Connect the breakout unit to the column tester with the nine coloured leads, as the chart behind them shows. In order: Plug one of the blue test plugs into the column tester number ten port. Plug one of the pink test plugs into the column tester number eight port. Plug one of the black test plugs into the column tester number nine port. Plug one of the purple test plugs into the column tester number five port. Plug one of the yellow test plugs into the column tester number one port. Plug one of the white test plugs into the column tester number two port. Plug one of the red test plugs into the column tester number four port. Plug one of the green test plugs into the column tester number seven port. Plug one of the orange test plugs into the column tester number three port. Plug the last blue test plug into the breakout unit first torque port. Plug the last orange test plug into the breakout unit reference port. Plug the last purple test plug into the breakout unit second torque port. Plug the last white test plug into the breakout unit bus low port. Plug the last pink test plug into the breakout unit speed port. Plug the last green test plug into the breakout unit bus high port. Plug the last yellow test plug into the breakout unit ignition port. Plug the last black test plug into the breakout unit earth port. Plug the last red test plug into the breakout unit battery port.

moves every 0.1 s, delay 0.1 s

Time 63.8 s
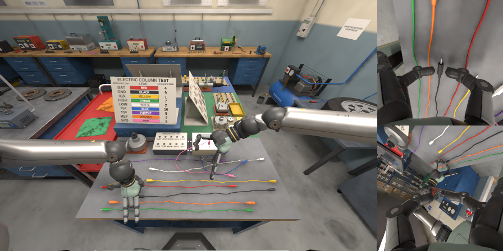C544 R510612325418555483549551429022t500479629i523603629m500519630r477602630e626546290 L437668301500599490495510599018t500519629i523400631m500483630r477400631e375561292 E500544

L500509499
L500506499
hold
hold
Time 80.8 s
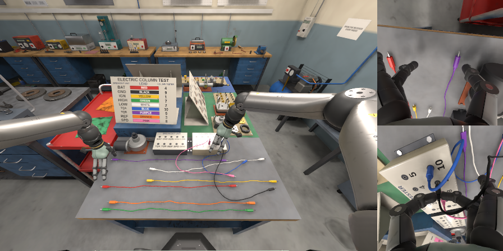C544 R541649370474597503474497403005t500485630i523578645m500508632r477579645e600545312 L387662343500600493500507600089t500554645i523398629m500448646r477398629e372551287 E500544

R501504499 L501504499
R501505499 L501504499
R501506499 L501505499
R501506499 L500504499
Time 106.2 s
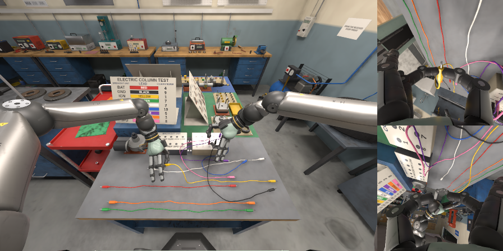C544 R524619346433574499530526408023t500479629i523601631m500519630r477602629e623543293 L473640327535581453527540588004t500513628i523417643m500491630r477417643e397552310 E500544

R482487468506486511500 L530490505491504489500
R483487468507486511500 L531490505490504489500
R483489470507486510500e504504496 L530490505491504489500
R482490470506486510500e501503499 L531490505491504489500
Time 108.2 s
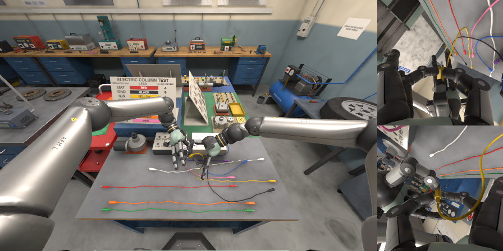C544 R503629332418555483549551429023t500479629i523601631m500519630r477602629e618556299 L500631332550550430550550571004t500513628i523418644m500491630r477418644e429556321 E500544

hold
R499499499 L499499498
hold
hold
Rt500503500i500502498m500497500
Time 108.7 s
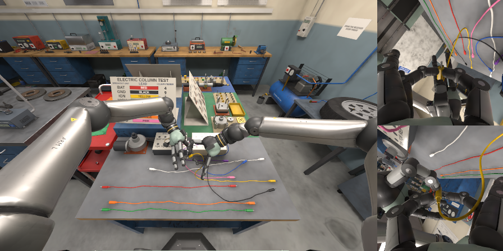C544 R503630332418555483549551429023t500479629i523601631m500519630r477602629e617556299 L500631332550550430550550571004t500513628i523418644m500491630r477418644e429557321 E500544

R499499499499500500500t500505500m500495500
hold
Rt500504500m500495500 L499499498
Rt500503500m500495500
Rt500498500m500495500
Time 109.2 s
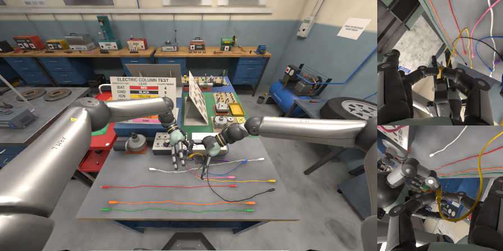C544 R503630332418555483549551429014t500483629i523600631m500514630r477602629e617556299 L500631332550550430550550571004t500513628i523418644m500491630r477418644e428557321 E500544

Rm500495500
Rm500495500
Rt500504498i500502498m500495497
Rt500512494i500499500m500485490r500497502
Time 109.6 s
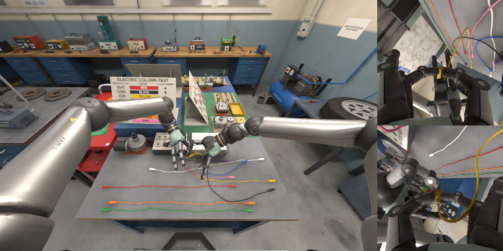C544 R503630332418555483549551429010t500482629i523600631m500509631r477602629e617556299 L500631332550550430550550571004t500513628i523418644m500491630r477418644e428557321 E500544

Rt500518490i500496503m500478483r500494505
Rt500517490i500494504m500477483r500494505
Rt500517490i500495503m500476482r500494505
Rt500517489i500497502m500475481r500494505
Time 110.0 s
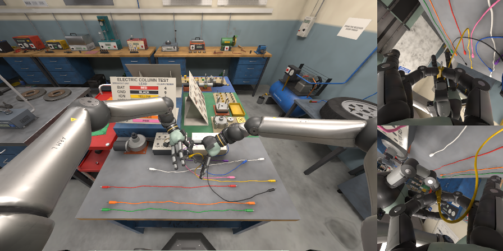C544 R503630332418555483549551429006t500485629i523591638m500509630r477597634e617556299 L500631332550550430550550571004t500513628i523418644m500491630r477418644e428557321 E500544

Rt500518488m500474480r500493505
Rr500494504
Ri500502499m500473479
Rt500518487m500472478r500496502
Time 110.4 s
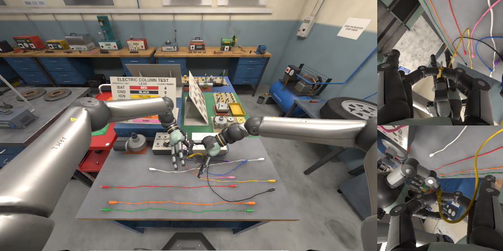C544 R503630332418555483549551429006t500486629i523587642m500509631r477590639e617556299 L500631332550551430550550571004t500513628i523418644m500491630r477418644e428557321 E500544

Ri500507495r500507495
Rr500513490
Ri500507494r500513490
Ri500510492r500510492
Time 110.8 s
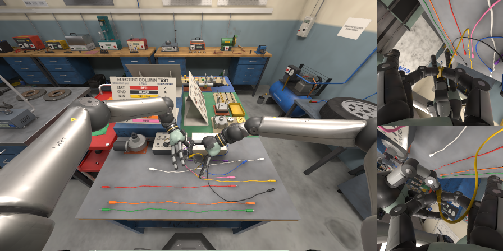C544 R503630332418555483549551429006t500486629i523592638m500509631r477596634e617556299 L500631332550551430550550571004t500513628i523418644m500491630r477418644e428557321 E500544

Ri500511491
hold
hold
hold
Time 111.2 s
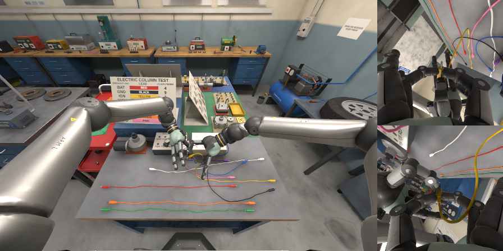C544 R503630332418555483549551429006t500486629i523603629m500509631r477604628e617556299 L500631332550551430550550571004t500513628i523418644m500491630r477418644e428557321 E500544

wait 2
Lt500492496m500515491
L499499498500501499500t500501500m500501500
Lm500500501
L500499498500500500500m500499500
Lt500500499
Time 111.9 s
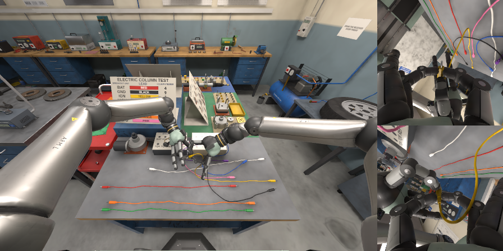C544 R503630332418555483549551429006t500486629i523603628m500509631r477604628e617556299 L500631332550550429551549571007t500514628i523418644m500490631r477418644e429556321 E500544

L498500498t500501499m500499499
L493502500t500505499i500499499m500495499r500499499
L486504504t500506500i500489493m500493499r500489493
R500499502499502498500 L475506507502499502500t500505501i500487492m500494500r500487492
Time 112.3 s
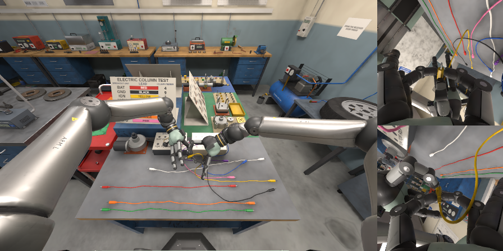C544 R503630332418554483549551429006t500486629i523603628m500509631r477604628e617556299 L498632333550550429550549571013t500517627i523418643m500487630r477418643e429556321 E500544

R501499507498505496500 L467508508505499504500t500501501i500487491m500498500r500487491
R501499514497508494500 L465508504508498508500i500489492m500500501r500489492
R502500519495511492500 L468507498511497511500t500499501i500492493r500492493
R504499523494513490500 L469506495513497513500
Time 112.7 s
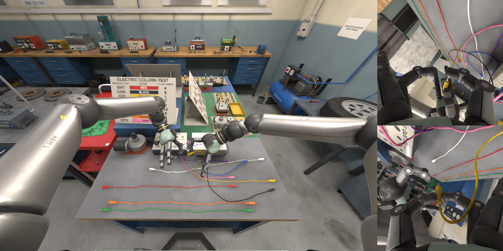C544 R503630337420559487545545423006t500486629i523603628m500509631r477604628e617555300 L485636336547560435545547576019t500519628i523401632m500483630r477401632e423553320 E500544

R504499525493514489500 L469505495513497514500i500498498r500498498
R504499526493515489500 L469505495513497514500i500496496r500496496
R504500525493515489500 L471506495513497513500i500496496r500496496
R505499526494515489500 L471506495513497514500
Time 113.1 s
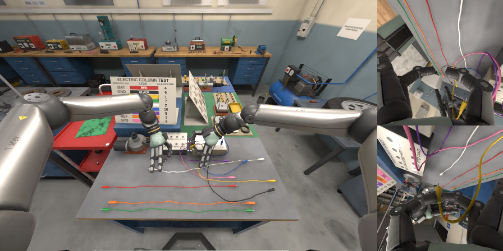C544 R506630348429570497533529410006t500486629i523603628m500509631r477604628e613552303 L471639334535580451532539586018t500519629i523401632m500483631r477401632e406550315 E500544

R504499525494514489500 L471506495513497514500i500496496r500496496
R504499525493514489500e477487515 L471507495512497513500i500496496r500496496
R504499526493514489500e475486515 L471507495512497513500
R504499526494514489500 L470508495513497514500
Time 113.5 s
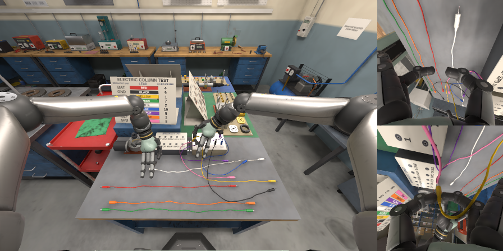C544 R508631360441581502517515403006t500486629i523603628m500509631r477604628e605547309 L458642333520593468521527594018t500519629i523401633m500483631r477401633e395546309 E500544

R505500526493515489500 L471511496513497514500i500496496r500496496e490494493
R504499526493515489500 L476518499511497511500e498499498
R504500526493515489500 L480527502509498509500
R505501526494514489500 L488535506505499506500i500496496r500496496
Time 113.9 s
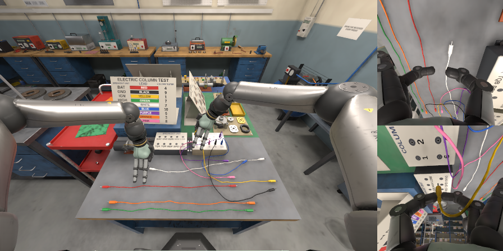C544 R510631372456590504497503400006t500486629i523603628m500509631r477604628e593542315 L446649333503599486514514598018t500519629i523402633m500483631r477402633e390544305 E500544

R505502526494514489500 L496538508502499503500
R504507523494513490500 L500530507
R503515518495510492500 L500519504501500500500i500496496r500496496
R502523510498506495500 L500509501
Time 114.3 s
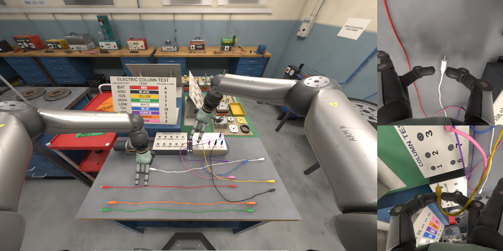C544 R512634383470595502477495403006t500486629i523603628m500509631r477604628e577541319 L444663336499599489512511599018t500519629i523402633m500483631r477402633e394551307 E500544

R501528502 L501502499
R502525499
R502519499500500500500 Li500496496r500496496
R501510499
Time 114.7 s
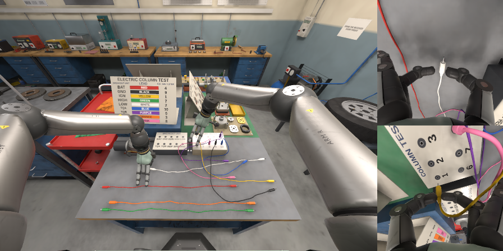C544 R513645385473596502474495404006t500486629i523603628m500509631r477604628e570548321 L444665336499599489512511599018t500519629i523402633m500483631r477402633e394553308 E500544

hold
hold
Li500496496r500496496
hold
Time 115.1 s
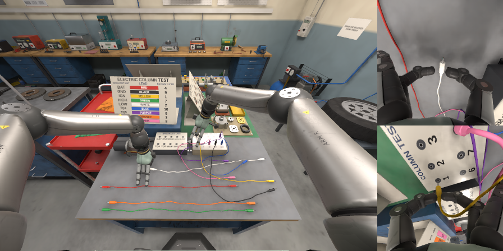C544 R513647385473596502474495404006t500486629i523603628m500509631r477604628e569550321 L444665337499599489512511599018t500519629i523403634m500483631r477403634e394553308 E500544

hold
R502499498 L501499499
R503498498 L502499500r500496497
Li500496497
hold
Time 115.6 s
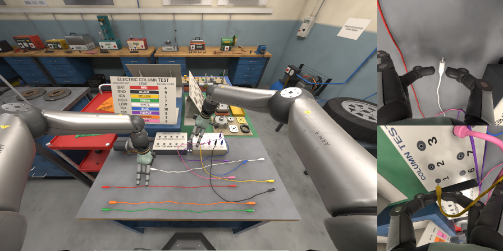C544 R513647385473596502474495404006t500486629i523603628m500509631r477604628e569549321 L444665337499599489512511599018t500519629i523403634m500483631r477403634e395553308 E500544

Lr500496496
Li500496496
R501500498 L500500499r500496497
R500501498 L500502499i500496497r500498498
R500502499 L501504499501501500500i500497498r500497497
